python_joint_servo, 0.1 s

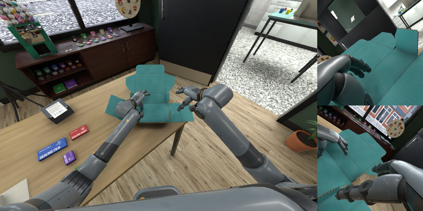R joints 2 36 -18 134 21 -74 24, 514 -187 174, 16 5 -99, 95 28 17, 82, tips 67 24 118, 31 122 116, 6 124 121, -19 116 118. L joints 17 13 -31 84 7 -28 14, 662 36 41, 41 -21 -89, -79 40 -46, 96, tips 17 14 120, 29 -106 123, 6 -107 124, -18 -107 121. Torso joints 692. Base. Head -6 50. Camera 126 -8 642, 63 -6 -77, -10 -100 0
right.servo_j([0.035, 0.635, -0.310, 2.334, 0.368, -1.287, 0.411])
right.gripper.move(0.082)
right.move_thumb(0.067, 0.024, 0.118)
right.move_index(0.031, 0.122, 0.116)
right.move_middle(0.006, 0.124, 0.121)
right.move_ring(-0.019, 0.116, 0.118)
left.servo_j([0.302, 0.224, -0.546, 1.467, 0.127, -0.488, 0.252])
left.gripper.move(0.096)
left.move_thumb(0.017, 0.014, 0.120)
left.move_index(0.029, -0.106, 0.123)
left.move_middle(0.006, -0.107, 0.124)
left.move_ring(-0.018, -0.107, 0.121)
torso.move(0.692)
base.move(0.000, 0.000, 0.000)
head.move(-0.098, 0.880)

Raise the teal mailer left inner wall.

right.servo_j([0.036, 0.635, -0.310, 2.333, 0.368, -1.287, 0.411])
right.gripper.move(0.031)
right.move_thumb(0.064, 0.100, 0.076)
right.move_index(0.033, 0.142, 0.098)
right.move_middle(0.006, 0.149, 0.105)
right.move_ring(-0.021, 0.142, 0.099)
left.servo_j([0.296, 0.221, -0.543, 1.459, 0.124, -0.478, 0.253])
left.move_thumb(0.018, 0.017, 0.119)
